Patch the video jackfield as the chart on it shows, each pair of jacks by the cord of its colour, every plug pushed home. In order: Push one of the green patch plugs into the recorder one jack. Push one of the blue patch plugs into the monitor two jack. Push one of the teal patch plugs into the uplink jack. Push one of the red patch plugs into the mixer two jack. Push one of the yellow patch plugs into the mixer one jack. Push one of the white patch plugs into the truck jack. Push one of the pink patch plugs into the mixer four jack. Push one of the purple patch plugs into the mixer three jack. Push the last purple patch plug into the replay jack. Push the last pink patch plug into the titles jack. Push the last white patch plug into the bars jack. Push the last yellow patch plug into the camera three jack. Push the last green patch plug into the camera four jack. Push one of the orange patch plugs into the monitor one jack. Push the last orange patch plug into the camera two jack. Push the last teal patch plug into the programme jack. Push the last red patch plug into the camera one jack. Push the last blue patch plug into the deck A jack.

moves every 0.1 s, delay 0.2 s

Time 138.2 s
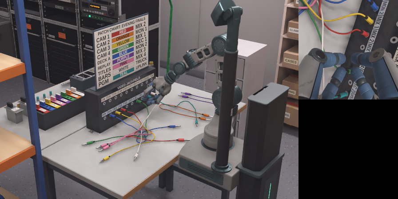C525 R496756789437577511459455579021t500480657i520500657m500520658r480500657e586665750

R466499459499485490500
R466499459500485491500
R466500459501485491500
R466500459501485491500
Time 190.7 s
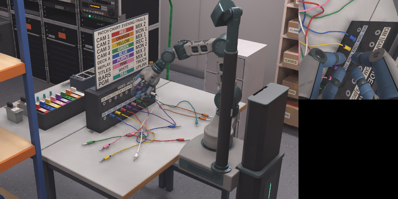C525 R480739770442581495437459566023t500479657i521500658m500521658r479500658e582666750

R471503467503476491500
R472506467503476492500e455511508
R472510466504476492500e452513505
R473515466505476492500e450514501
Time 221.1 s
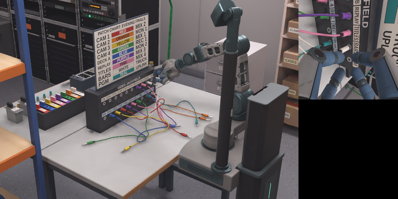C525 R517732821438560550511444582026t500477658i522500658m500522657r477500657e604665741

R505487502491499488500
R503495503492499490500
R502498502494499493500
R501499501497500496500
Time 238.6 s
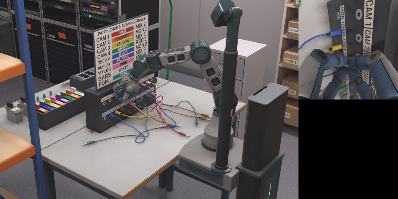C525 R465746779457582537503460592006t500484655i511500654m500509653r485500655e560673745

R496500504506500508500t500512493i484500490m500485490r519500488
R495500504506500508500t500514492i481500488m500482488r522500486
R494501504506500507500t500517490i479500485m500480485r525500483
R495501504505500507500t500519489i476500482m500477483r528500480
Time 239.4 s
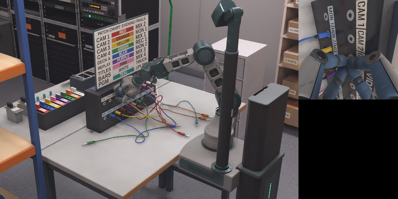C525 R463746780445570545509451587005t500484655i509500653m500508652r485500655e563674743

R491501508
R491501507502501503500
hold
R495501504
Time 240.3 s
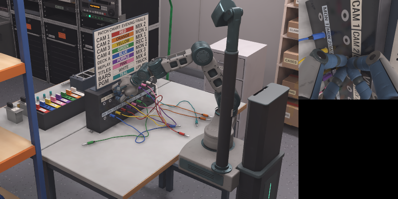C525 R461746782444569547510450586005t500484655i509500653m500508652r485500655e561674743

R495501504504500506500
R494501505504500506500
R493501505504501505500
R493501505503501504500
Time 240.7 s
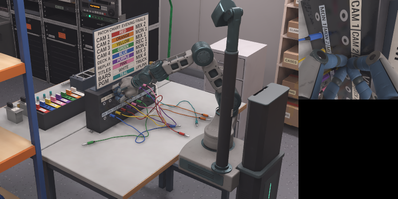C525 R460746782440562550513446583005t500484655i509500653m500508652r485500655e562675742

hold
R493501506
R493501506501500502500
hold
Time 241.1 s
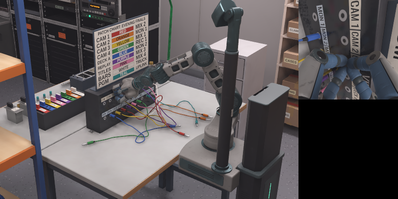C525 R460746782439560551514445582005t500484655i509500653m500508652r485500655e561675742

hold
R497500502t500516490i480500486m500481486r525500483
R500499498t500508496i492500495m500493495r513500492
R504496495t500497501i507500502m500509503r498500500
R509492492t500493502i513500504m500514505r492500502
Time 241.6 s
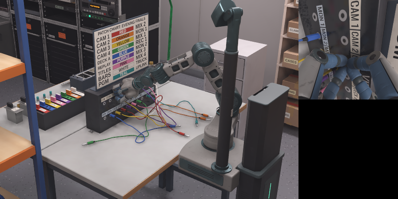C525 R461746782438560552515445582005t500484655i510500653m500508653r485500655e562675741

R516488486t500492503r491500503
R521485483t500497502i506500503m500507503r494500503
R527483477500499500500r499500501e528485497
R529483473499497499500e530483502
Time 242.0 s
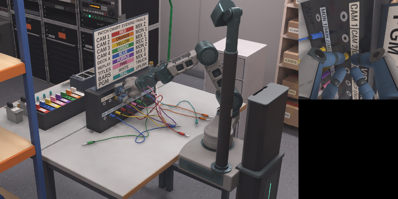C525 R468740776438559552515444582024t500478658i521500657m500521657r478500657e569672739

R515490472497490495500
R497499473494483491500
R482504477494478489500
R475505481495476488500
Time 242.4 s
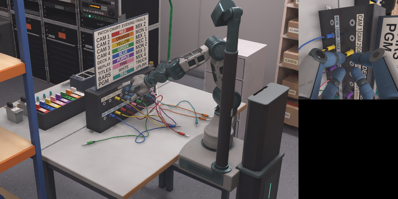C525 R472737764435566537496448586022t500479658i521500658m500521657r479500657e579667741

R472504482495475488500
R471502482496475488500
R470500483497475487500
R470500483499476487500
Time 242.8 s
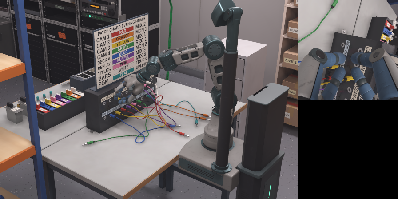C525 R460739755439579510458457580022t500479658i521500658m500521657r479500657e571667745

R470503483500476487500
R471507482501476488500
R472512483502477488500
R473518483502478488500
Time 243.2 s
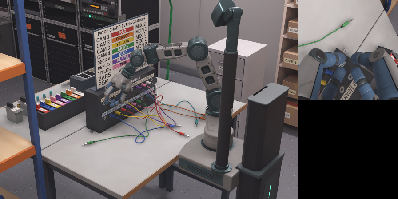C525 R449741747455589492426468559022t500479658i521500658m500521657r479500657e552672749

R475523484503481490500
R479526486503484492500
R484523489503487494500
R487519492503489495500
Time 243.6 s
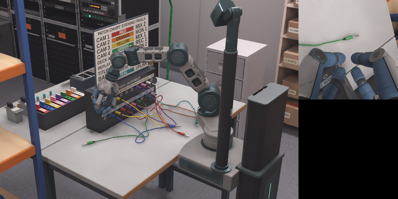C525 R439751740472595486409478535022t500479658i521500658m500521657r479500657e530679749

R491514494502493497500
R494509496501496498500
R498504498501498499500
hold
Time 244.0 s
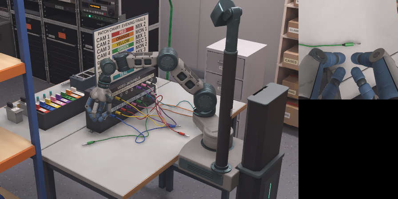C525 R436756738478597486405482526022t500479658i521500658m500521657r479500657e522684748

hold
hold
R498503500499500502500
R497507499497500504500e504506505
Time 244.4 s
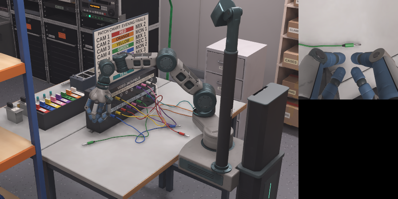C525 R436756738478597487405482525022t500479658i521500658m500521657r479500657e521684747

R496512498496501506500e507505505
R495516498495501508500e508503505
R492521496494501511500e509506506
R491524496493502513500
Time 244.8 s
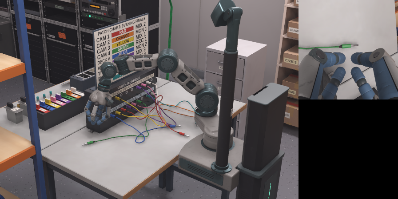C525 R433762737468593481407474527022t500479658i521500658m500521657r479500657e523686749

R492526496493502513500
R492527495493501512500
R493527496494501510500
R496525498496501507500
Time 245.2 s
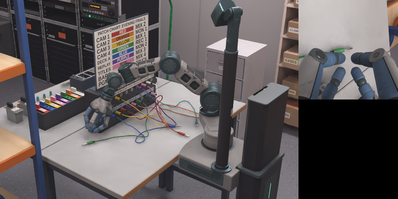C525 R429773734453584473414462533022t500479658i521500658m500521657r479500657e526690752

R498521499498500504500
R499516500
R500513501
R500510501
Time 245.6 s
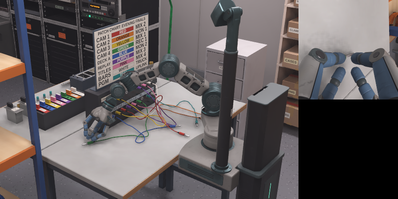C525 R428781734448581471416458534022t500479658i521500658m500521657r479500657e524694753

R501508500
R500505499
R500502500
R500501500
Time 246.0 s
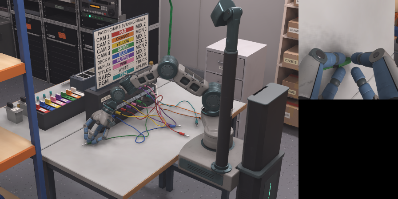C525 R428784734448581471416458534022t500479658i521500658m500521657r479500657e523695753

Ri495500500m500495500
hold
Ri495500500
Rt500505498i494500497m500495497r507500497
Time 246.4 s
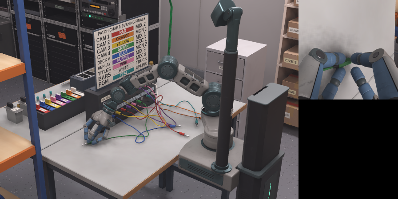C525 R428784734448581471416458534019t500479658i518500658m500518657r479500657e523695753

Rt500514493i483500489m500483490r520500490
Rt500521488i473500480m500473481r530500481
Rt500521488i474500481m500474482r531500480
Rt500520488r531500480
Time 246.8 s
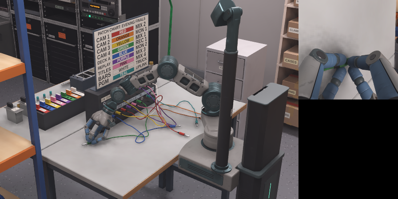C525 R428784734448581471416458534008t500483656i509500653m500510653r483500656e523696753

Rr528500482
Rr528500481
hold
hold
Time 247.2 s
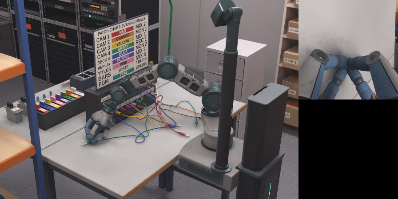C525 R428784734448581471416458534005t500485655i508500652m500509653r486500655e523696753

hold
hold
hold
hold
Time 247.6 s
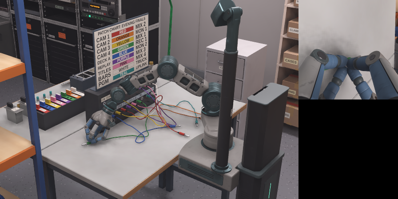C525 R428784734448581471416458534004t500486654i508500652m500509653r486500655e523696753

R500497500
R500492500
R500483500500501500500
R501475500500502500500
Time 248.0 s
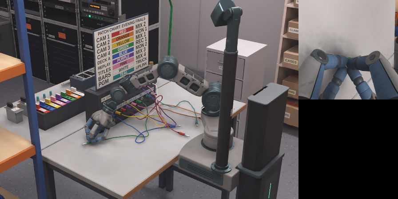C525 R428782734448581471416458534004t500486654i508500652m500509653r485500655e524695753

R504466502500504500500
R508459505500507500500
R514454509500509499500
R518451511500511499500e533478496
